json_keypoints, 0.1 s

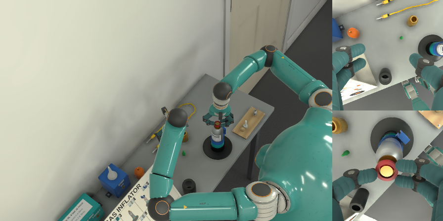R 423 -54 191, 7 3 -100, -79 -61 -8, 22, tips 0 -22 130, 12 18 131, -12 17 131. L 498 162 323, 35 -16 -92, -42 -91 0, 62, tips 0 40 146, 12 -39 147, -12 -39 147. Base. Camera -132 773 1637, 44 -42 -80, -78 -61 -11
{"right": {"points": [413.9, -57.3, 310.6, 439.3, -40.8, 192.6, 406.2, -66.3, 189.4], "thumb": [0.0, -21.9, 130.0], "index": [11.5, 17.7, 131.0], "middle": [-11.5, 16.6, 130.6]}, "left": {"points": [455.7, 180.8, 433.9, 481.0, 124.4, 323.2, 515.6, 198.8, 323.6], "thumb": [0.0, 40.0, 145.7], "index": [11.5, -39.1, 147.0], "middle": [-11.5, -39.5, 146.9]}, "base": [0.0, 0.0, 0.000]}

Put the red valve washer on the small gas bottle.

{"right": {"points": [413.9, -57.4, 305.2, 433.4, -45.4, 186.7, 411.9, -62.0, 184.6], "thumb": [0.0, -18.0, 128.4], "index": [11.5, 14.0, 129.6], "middle": [-11.5, 14.1, 129.6]}, "left": {"points": [455.8, 180.9, 433.9, 480.9, 124.0, 323.2, 515.9, 199.3, 323.5], "thumb": [0.0, 40.3, 145.7], "index": [11.5, -40.2, 146.9], "middle": [-11.5, -39.8, 146.9]}}
